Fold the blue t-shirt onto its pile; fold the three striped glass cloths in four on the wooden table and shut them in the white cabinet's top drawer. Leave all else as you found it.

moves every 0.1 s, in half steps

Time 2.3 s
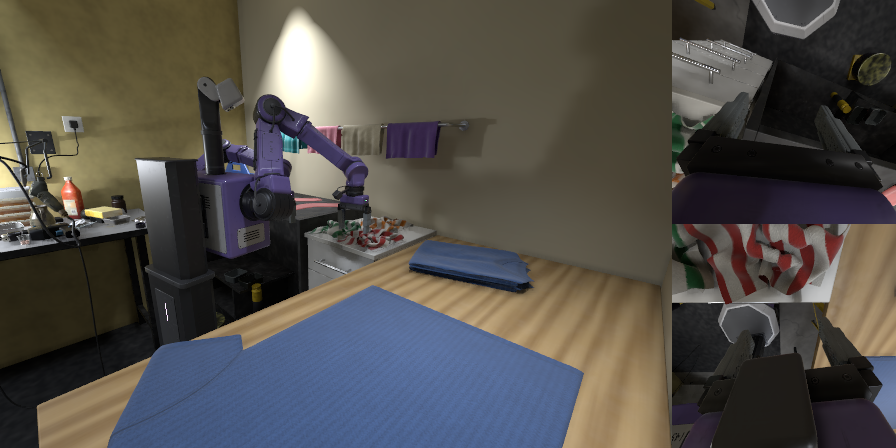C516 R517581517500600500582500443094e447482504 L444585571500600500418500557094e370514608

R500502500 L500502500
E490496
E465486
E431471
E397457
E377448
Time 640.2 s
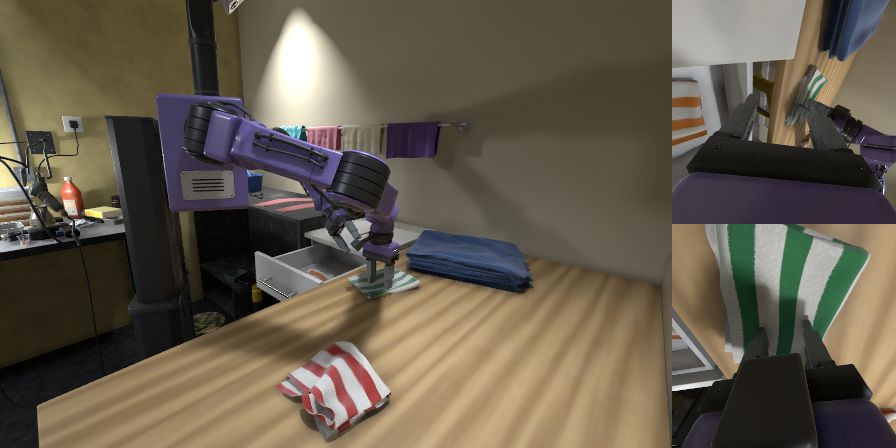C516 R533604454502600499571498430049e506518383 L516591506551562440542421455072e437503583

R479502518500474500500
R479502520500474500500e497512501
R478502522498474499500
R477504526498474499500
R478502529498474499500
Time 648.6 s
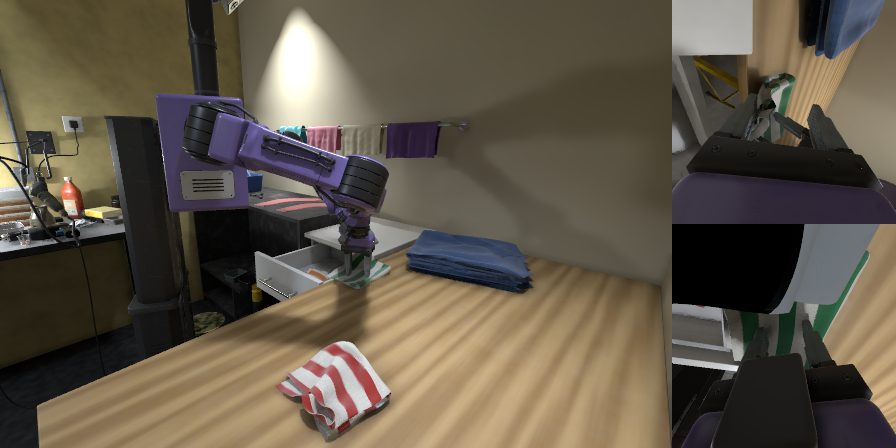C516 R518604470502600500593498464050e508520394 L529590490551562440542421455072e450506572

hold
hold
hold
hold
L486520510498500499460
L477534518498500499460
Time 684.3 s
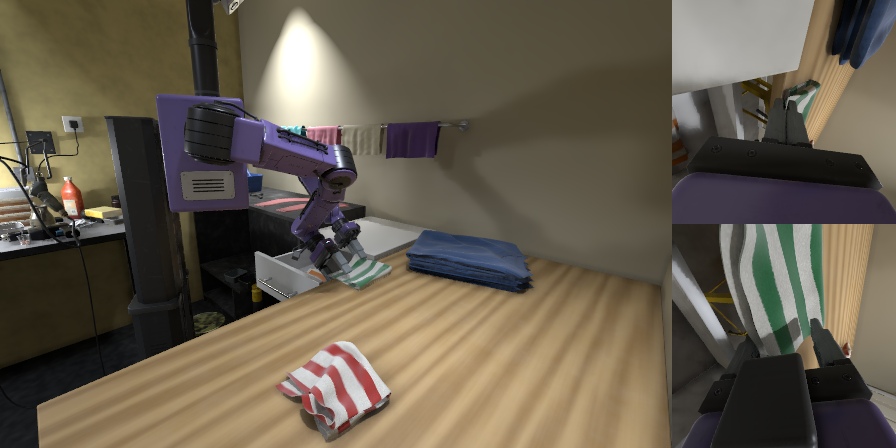C516 R506607468558561447542421455072e497517442 L525601497551562440542421455006e446513575

R497470501
R494464504
R492460506
R494460504e519470479
R497462503
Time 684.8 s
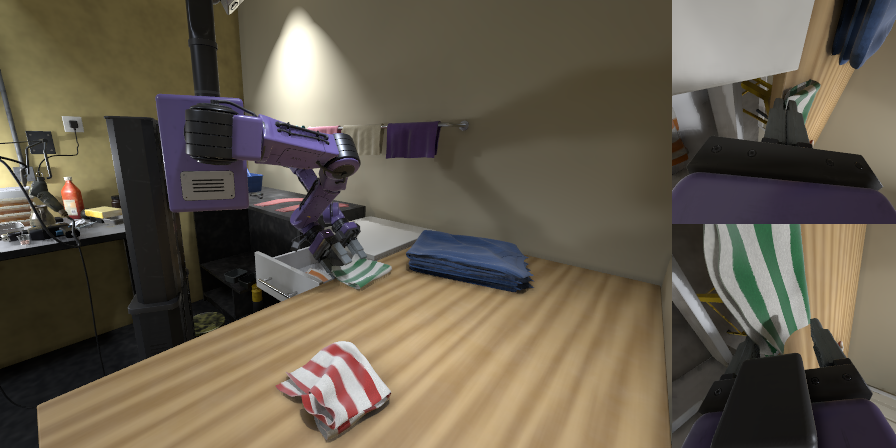C516 R506599469559562447542421455072e498511443 L525601497551562440542421455006e446513575

R498468499
R500476500
R497486501
hold
hold
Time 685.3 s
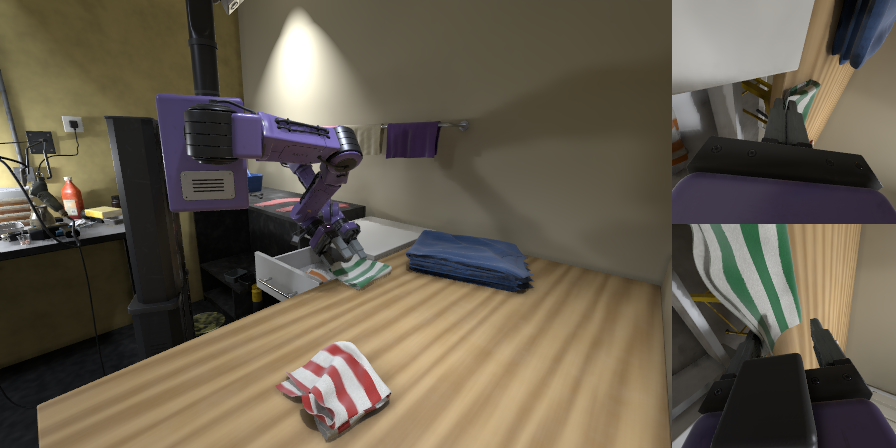C516 R506594468558561447542421455072e499507442 L525601497551562440543421455006e446513575

R497500501
hold
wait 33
R488516511500500500460
R482528517500500500460
R479534520500500500460
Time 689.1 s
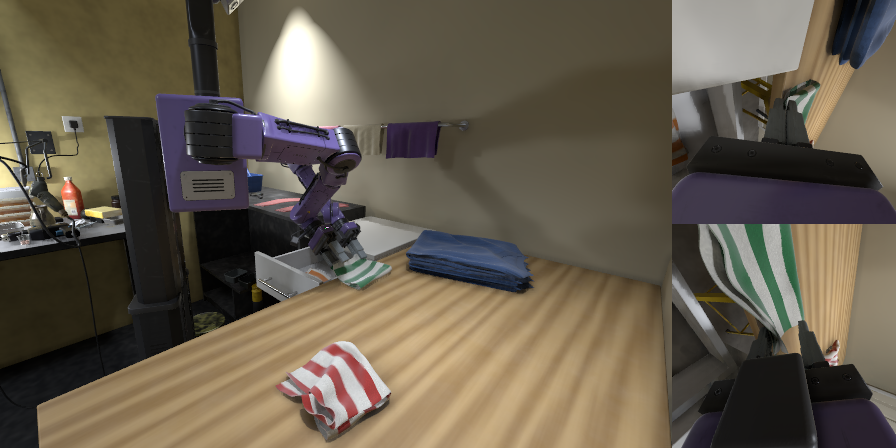C516 R506595469558561447542421455040e498508444 L525601497551562440543421455006e446513575

R482528517500500500469e501526492
R487518513e504524489
R491512508
hold
hold
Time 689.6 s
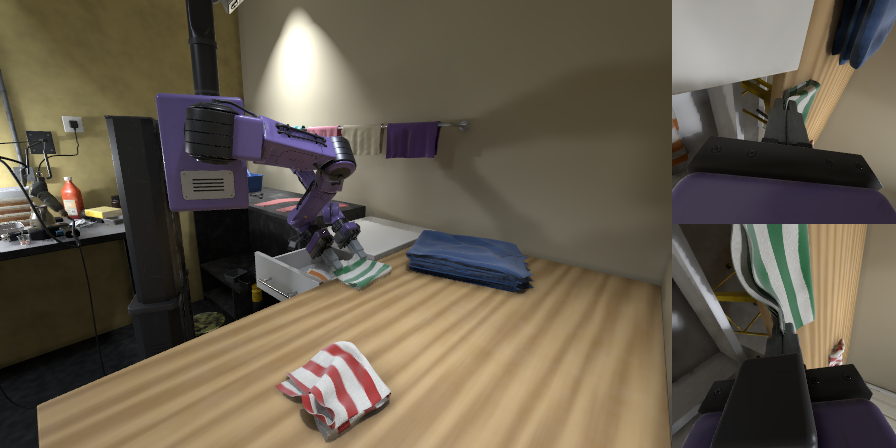C516 R503600472558561447542421455005e496512445 L525601497551562440543421455006e446513575

hold
hold
hold
R497502501
hold
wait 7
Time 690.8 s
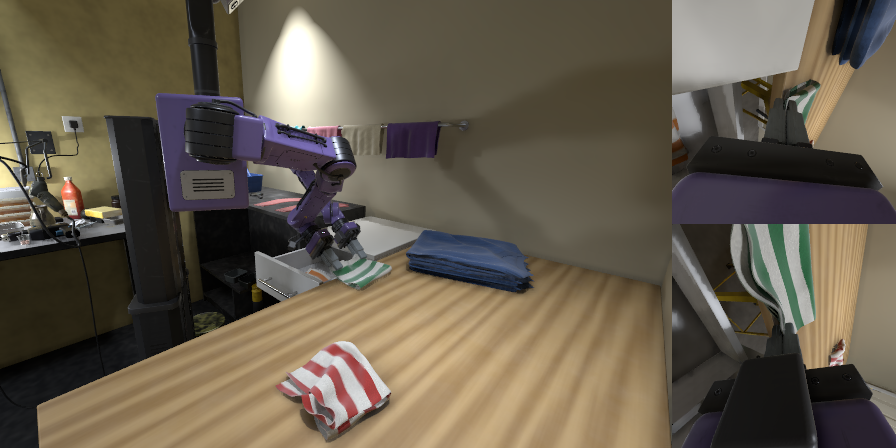C516 R503600472558561447542421455005e496512445 L525601497551562440543421455006e446513575

hold
hold
hold
hold
hold
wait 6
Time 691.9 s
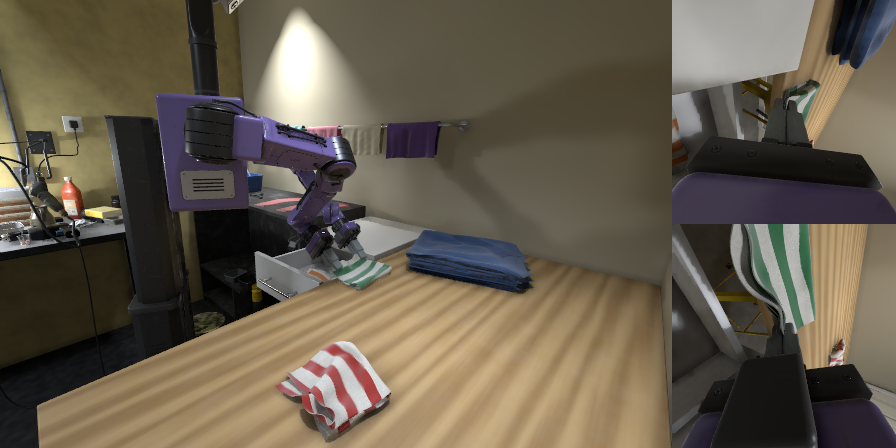C516 R503600472558562447543421455005e496512445 L525601497551562440543421455006e446513575

hold
hold
hold
hold
hold
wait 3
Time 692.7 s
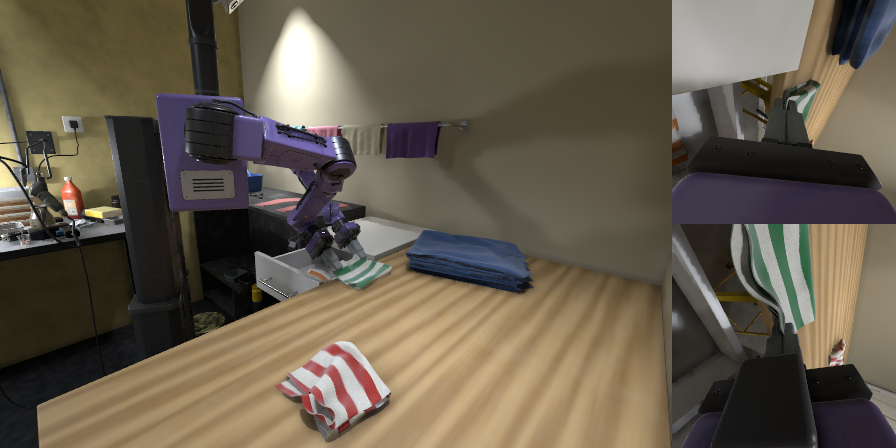C516 R503600472558562447543421455005e496512445 L525601497551562440543421455006e446513575

hold
hold
hold
hold
hold
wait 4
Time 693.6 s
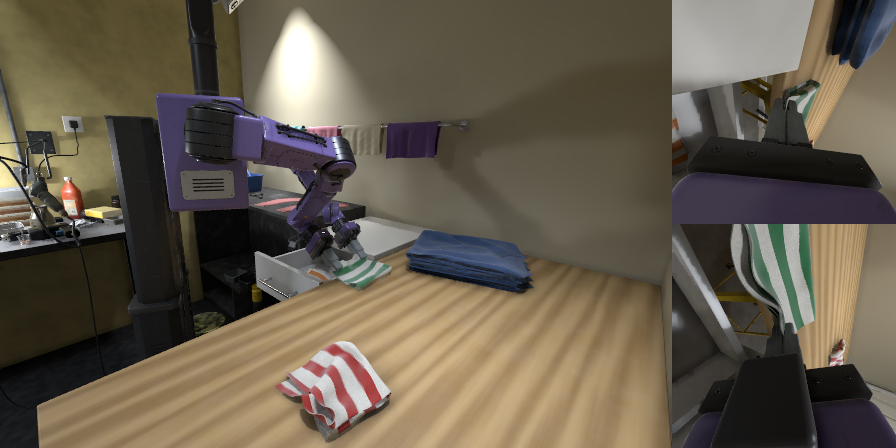C516 R503600472558562447543421455005e496512445 L525601497551562440543421455006e446513575

hold
Le525488481
Le531486476
R497498501501498503500 L498496499501498503500
R497490501506496506500 L499488496506496506500
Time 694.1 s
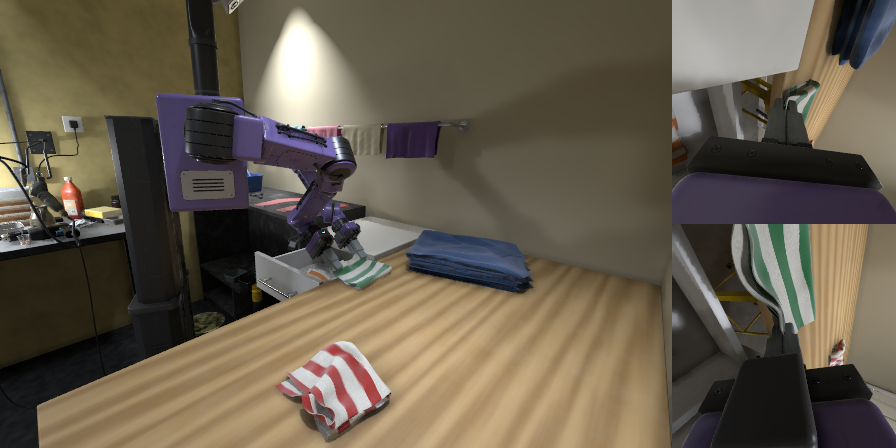C516 R503600472558562448543422455005e496512445 L525600497551562440543422455006e447512574

R500476500513494513500 L502474492513494513500
R501464498519492519500 L504460489519492519500e550430462
R504454495522492524500 L502452482524494525500
R506452494525494525500 L504450487527494528500e576374415
R506450494525498527500 L508450494529496528500
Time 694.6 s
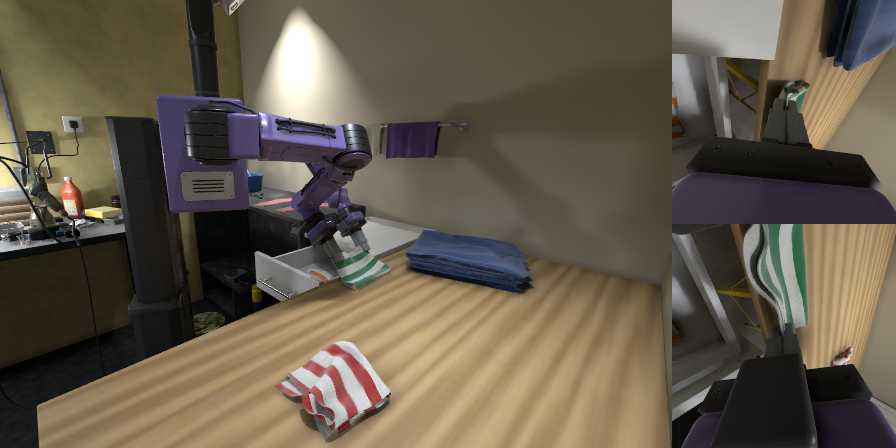C516 R504592471550577461557437447005e504505433 L527592495543577452556436448006e454497569

R506450494527500528500e542476377 L507450498529498528500
R505448497526500530500e534482376 L500448494528500530500
R502448501524498529500e527494372 L495446496526498530500
R501446503525496527500 L493444502526496530500
R501446504525494527500 L493446508526494530500
